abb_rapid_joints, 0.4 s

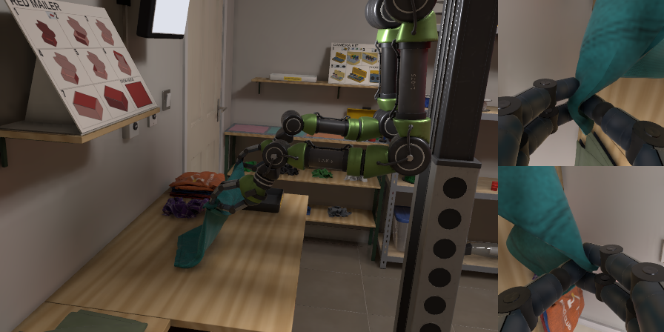R joints -12 -14 109 -6 -71 13, 535 -159 250, 90 0 -43, 43 0 90, 0, tips 0 -3 145, 12 7 148, -12 0 145. L joints -7 -13 102 -3 -65 8, 546 184 216, 90 0 -43, -43 0 -90, 0, tips 0 5 145, 12 -9 146, -12 -8 147. Torso joints 829. Base. Camera 262 1415 678, 15 -95 -27, -99 -17 4
T_ROB_R: MoveAbsJ [-12.4,-14.3,109.0,-5.7,-70.5,13.1], vmax, fine, tool0;
T_ROB_R: g_MoveTo 0.0;
T_ROB_R: Set_thumb [0.0,-3.4,145.3];
T_ROB_R: Set_index [11.5,6.9,148.2];
T_ROB_R: Set_middle [-11.5,-0.1,144.6];
T_ROB_L: MoveAbsJ [-7.2,-12.8,102.3,-3.3,-65.3,8.0], vmax, fine, tool0;
T_ROB_L: g_MoveTo 0.0;
T_ROB_L: Set_thumb [0.0,4.7,145.5];
T_ROB_L: Set_index [11.5,-9.2,145.6];
T_ROB_L: Set_middle [-11.5,-7.9,146.8];
Set_torso [829.5];
Set_base [0.0,0.0,0.0];

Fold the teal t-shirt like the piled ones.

T_ROB_R: MoveAbsJ [-10.5,-9.0,109.6,-5.1,-73.6,10.6], vmax, fine, tool0;
T_ROB_R: Set_thumb [0.0,18.9,132.3];
T_ROB_R: Set_index [11.5,-14.9,137.0];
T_ROB_R: Set_middle [-11.5,-12.1,138.3];
T_ROB_L: MoveAbsJ [-6.9,-8.0,102.0,-3.6,-67.2,7.6], vmax, fine, tool0;
T_ROB_L: Set_thumb [0.0,-18.0,132.1];
T_ROB_L: Set_index [11.5,5.9,138.9];
T_ROB_L: Set_middle [-11.5,11.4,137.4];
Set_base [0.0,0.1,0.0];
